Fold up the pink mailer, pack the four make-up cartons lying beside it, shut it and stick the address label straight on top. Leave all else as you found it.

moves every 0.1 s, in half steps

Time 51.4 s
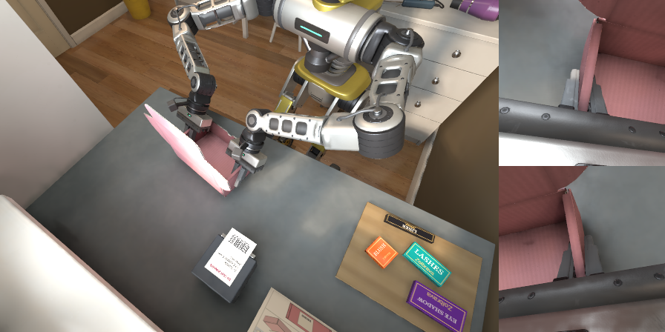C560 R435670369461580455425500566009e434619462 L478670333462581455426503567010e555596324

hold
hold
L504526501491498502500
L504526501490498497500
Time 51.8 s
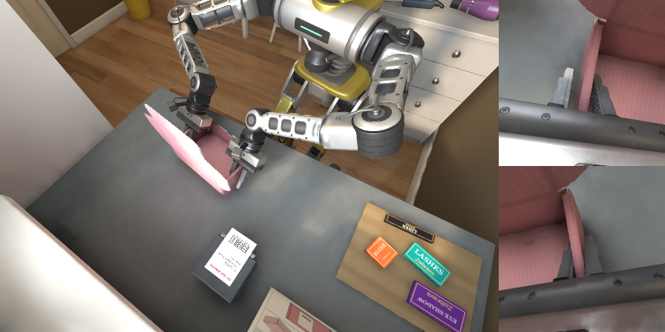C560 R435670369461580455425500566009e434619462 L478670332463580453425504566026e554596324

L504526501484498490500
L504526501484500490500
L501526502489500495500
hold
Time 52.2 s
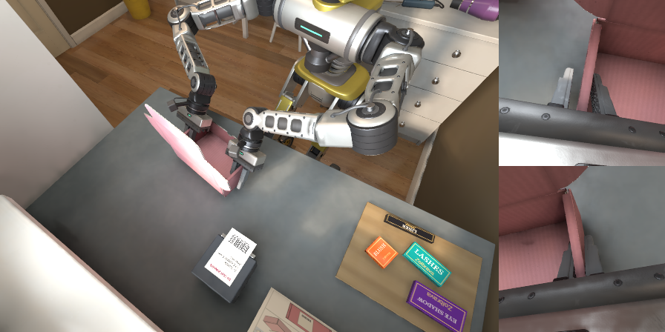C560 R435670369461580455425500566009e434619462 L479670332468580449426512566026e552596325

hold
hold
R498516501497498503517
hold
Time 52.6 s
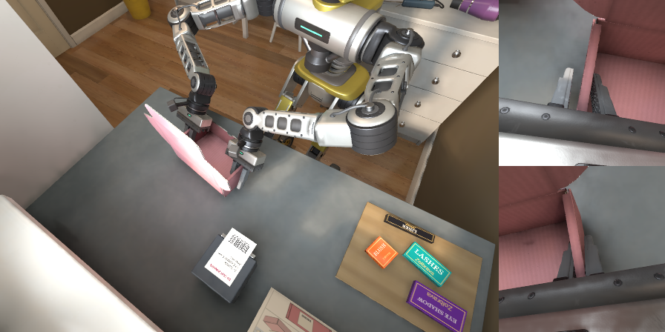C560 R435670369461580455425500566020e434619462 L479670332468580449426513566026e551596325

hold
hold
R499512504499500502506 L500520506496498501506
R504484509505500495500 L505492514505496497500
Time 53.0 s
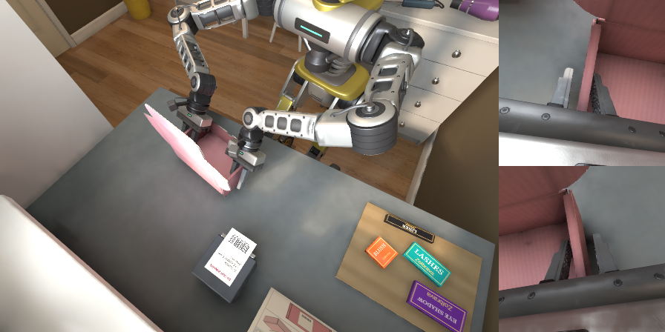C560 R435670369460580455425500566032e434619462 L479670332468580450426512566032e552595325

R512450518514498487500 L513454522516496494500
R519408524522498481500 L516404525526496495500
R524394527525502476500 L526386526536494491538
R512400524518516470500e497440487 L548408500533486492500
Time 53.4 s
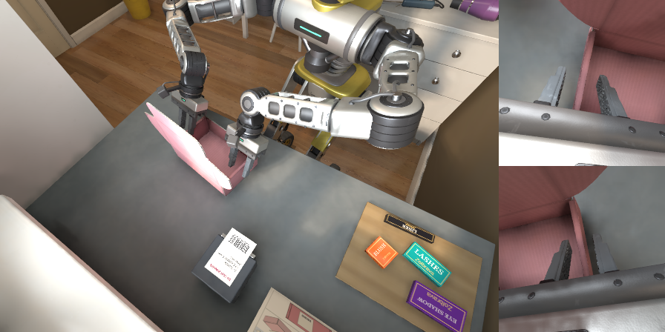C560 R439654375472591468425501566032e432609461 L483654337475591466425504565061e559587324

R495410519511532466497 L571440467530476497500
R478418515501550463500 L590472441522468502500
R463426513498566460500 L600492425518462503500
R457430514498572460500 L604500420516460502500
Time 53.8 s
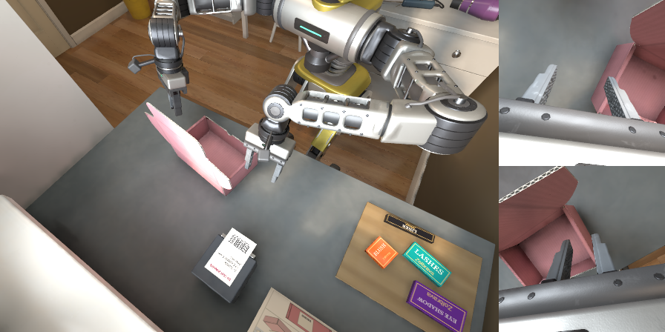C560 R434635378489597477456516588029e432601460 L501645326481596478412493546070e581586318

R458430512500574461500 L602500417514462502500
R456432509504574462500 L604502418514462502500e603518509
R453436504508572463500 L604502418512460501500e599516516
R454450488511570466500 L599500423512460501500
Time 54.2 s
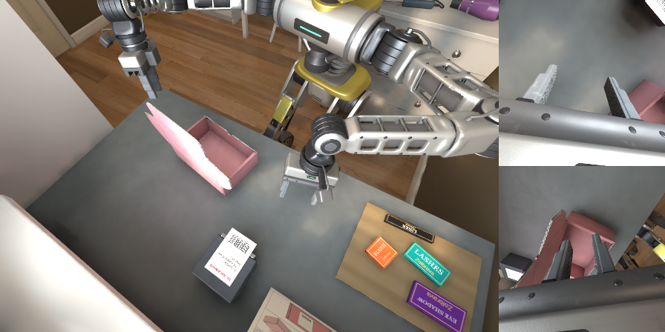C560 R425620380507598481515518597029e433595456 L524645308485597483402488517070e605591320

R454462471513568468500 L594500425511464499500
R461478467511554474500 L581500435509468498500
R470488471509540482500 L566500447506474500500
R474494474510532486500 L557500455506478500500
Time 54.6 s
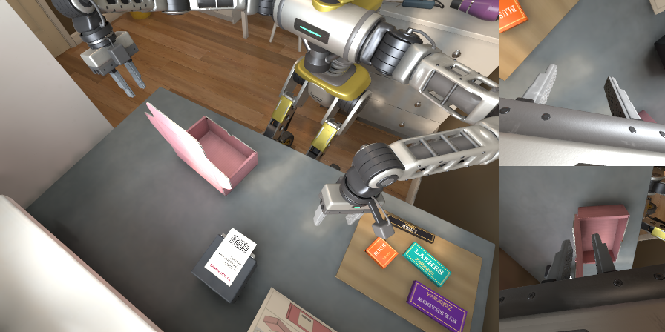C560 R416613374520597484556502583029e439588441 L542645293488598487401487492070e617595324

R479494478509526490500 L563502450506476500500
R488498489503514495500 L581502435509468498500
L597500424509462498500
L602500419509460498500
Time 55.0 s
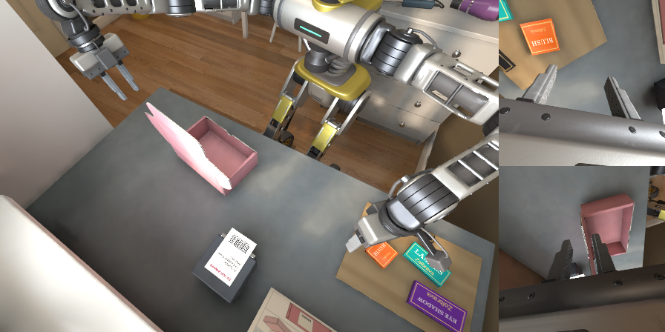C560 R414613372524596485565496576029e444585432 L559645280491599491406489469070e623597326

L604504418509458496500e505500503
L604512420507458496500e495494497
L601526423507458496500
L595546428508458494500
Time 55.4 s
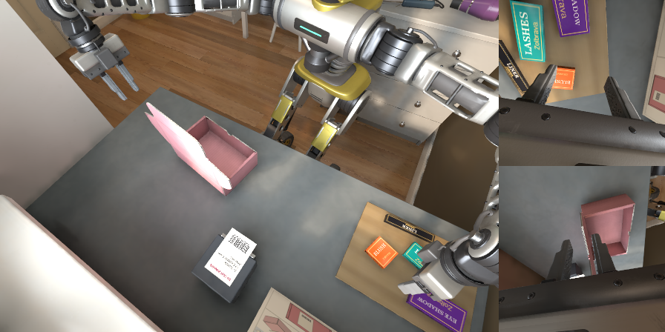C560 R414613372524596485565496576029e444585432 L582648262495600496420494440070e622597326

R501500498 L588558434506462493500
L572556447503468495500
L551542462501476496500
L524522479501488498500
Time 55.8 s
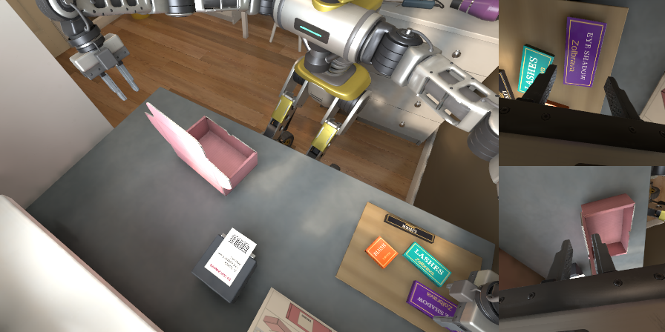C560 R414613371524596485565496576029e444585432 L599659251499600500437500422070e613600322

hold
L499500498499500498500
hold
hold
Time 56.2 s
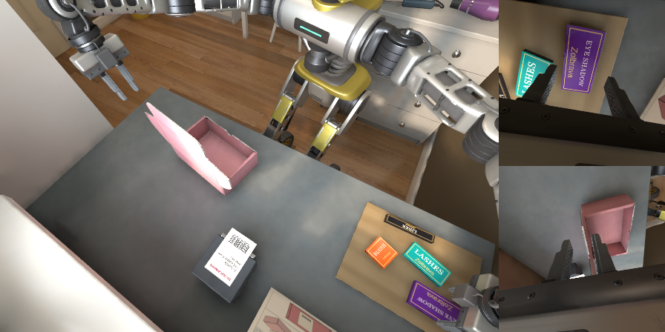C560 R414613371524596485565496576029e444585432 L599660250500600500439500421070e612600321

hold
hold
R500498500
R502498501
R502498501
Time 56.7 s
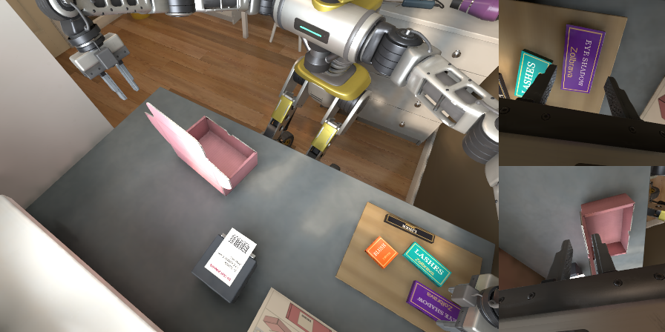C560 R414612371524596485565496576029e444585432 L599660250500600500438500421070e612600321

hold
hold
L501526502500494500500
L503550505499488502500
L503552505
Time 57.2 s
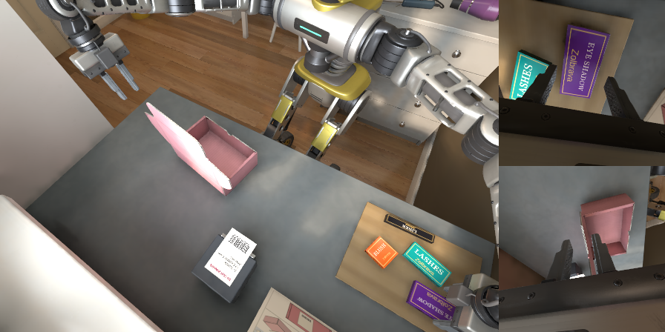C560 R414612371524596485565496576029e444585432 L600665250500600500442500418070e613602321

L501540502500498500500
L500528500
L500516500
L500506500
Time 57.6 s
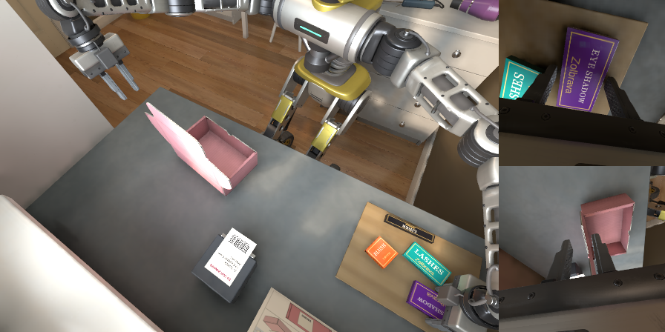C560 R414612371524596485565496576029e444585432 L600672251500600500443500418070e612605321

hold
hold
L500500500500500500482
hold
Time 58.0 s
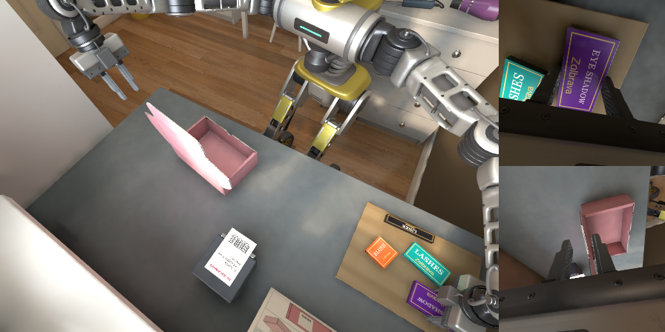C560 R414612371524596485565496576029e444585432 L600672251500600500443500418057e612605321

hold
hold
L500500500500500500494
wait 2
L497466503
L489430510500504500500
L464410528500518500500
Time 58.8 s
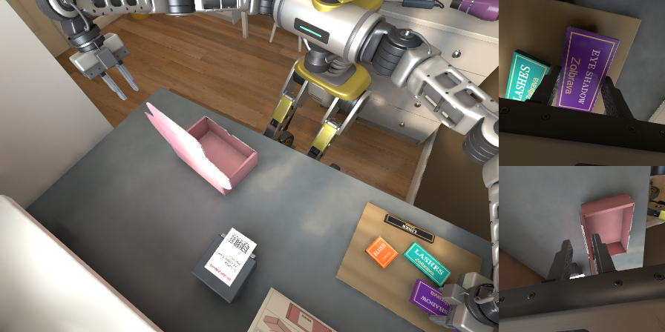C560 R414612371524596485565496576029e444585432 L599665252500600499442499419057e615602322

L436410547502532501500
L418422561502540501500
L409438571500542500500e518478511
L401462577500542500500
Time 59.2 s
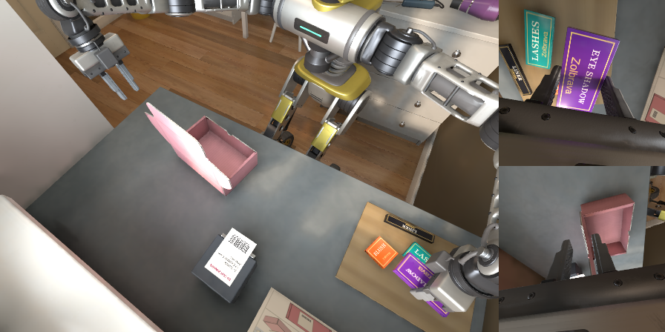C560 R414612371524596485565496576029e444585432 L585649262500600499424499435057e621597325

L396482580502542501500
L394496582502542501500
L391502583502540501500
L391504583502540501500
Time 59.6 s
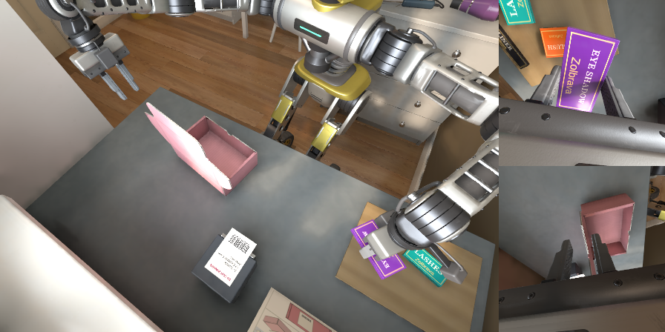C560 R414612371524596485565496576029e444585432 L559645281500600499406500465057e618595324

L392504581502540501500
L392504581502542501500e439482480
L393504584502542501500e430476482
L394502582500540500500
